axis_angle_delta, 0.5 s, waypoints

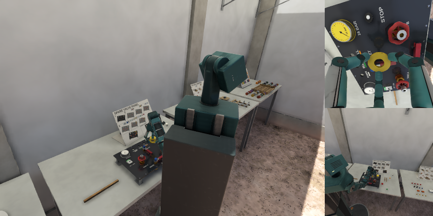R 405 383 147, -1 0 -100, -92 -40 1, 47, tips 0 -32 152, 27 16 152, -27 16 152. Base. Camera -569 -42 899, 85 32 -42, 36 -93 4

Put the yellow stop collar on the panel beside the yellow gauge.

position: 9.1 -3.4 -3.5; rotation: 0.00 -0.12 -0.99 6.7; gripper: 3.2; thumb: 0.0 0.8 -0.2; index: -1.0 -0.6 -0.4; middle: 0.9 -0.6 -0.3
base: 0.0 0.0 0.0
